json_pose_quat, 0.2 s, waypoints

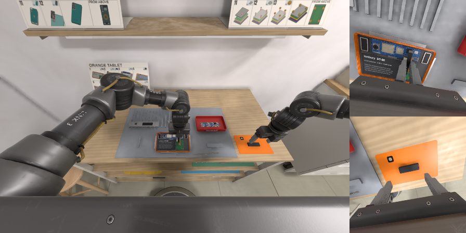R 414 -472 80, 0 0 -100, 1 -100 0, 86. L 459 -24 40, 1 0 -100, 1 -100 0, 9. Base. Head 0 52. Camera 125 0 670, 61 0 -79, 0 -100 0
{"right": {"position": [0.414, -0.472, 0.080], "rotation": [0.001, 1.000, 0.004, -0.001], "gripper": 0.086}, "left": {"position": [0.459, -0.024, 0.040], "rotation": [0.001, -1.000, -0.005, -0.004], "gripper": 0.009}, "base": [0.000, 0.000, 0.000], "head": [0.000, 0.908]}

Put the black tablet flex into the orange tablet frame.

{"left": {"position": [0.438, -0.041, 0.035], "rotation": [0.001, -1.000, -0.005, -0.003], "gripper": 0.008}}
